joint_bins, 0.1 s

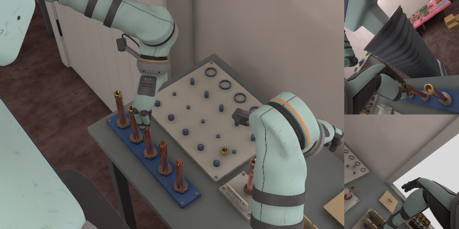R joints 31 13 -18 121 62 -142 86, 449 -130 269, 0 0 -100, 100 0 0, 81, tips 13 -10 103, 18 89 104, 3 90 105. L joints 57 58 -80 95 138 -82 -79, 346 202 121, 0 -1 -100, 75 66 0, 5, tips 13 -27 105, 13 -51 106, 6 -38 53. Torso joints 376. Base. Camera 2 -404 998, 35 52 -78, 79 -61 -4

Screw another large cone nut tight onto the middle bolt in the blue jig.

128 128 128 128 128 128 128 255 128 128 128 128 128 128 128 128 128 134 118 124 124 130 103 112 0 128 128 128 128 128 128 128 128 128 128 128 128 128
